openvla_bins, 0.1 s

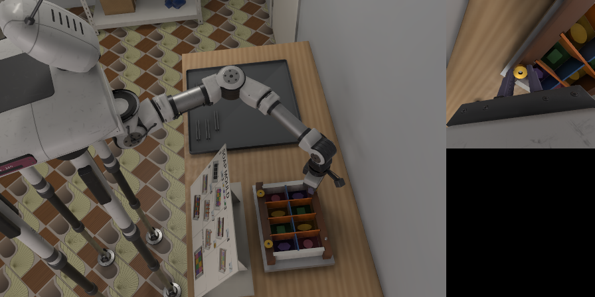R 317 135 1406, 6 57 82, -55 71 -44, 26. Base. Camera 1336, -7 -56 -82

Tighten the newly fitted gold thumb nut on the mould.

128 128 128 131 152 163 38 128 128 128
